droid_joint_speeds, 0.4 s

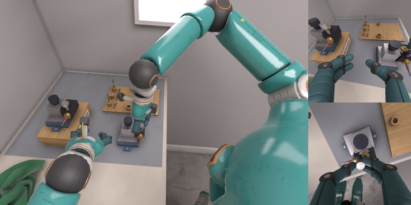R joints 130 45 -94 107 107 -75 161, 433 -15 105, 7 -2 -100, 24 -97 4, 14, tips 0 -17 144, 12 15 146, -12 15 146. L joints 80 78 -55 126 67 -45 110, 527 111 121, 54 -55 -64, -78 -61 -14, 28, tips 0 23 145, 12 -22 146, -12 -22 146. Torso joints 429. Base. Camera 224 253 587, 35 -59 -73, -83 -56 4

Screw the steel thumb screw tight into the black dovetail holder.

[-0.13, 0.06, 0.16, 0.09, -0.14, -0.05, -1.21, 0.88, 0.000, 0.000, 0.000, 0.000, 0.003, -0.002, 0.000, 0.000, 0.000, 0.00, 0.00, 0.00, 0.00, 0.00, 0.00, 0.00, 0.77, 0.000, 0.000, 0.000, 0.000, 0.000, 0.000, 0.000, 0.000, 0.000, 0.000, 0.000, 0.000, 0.000]
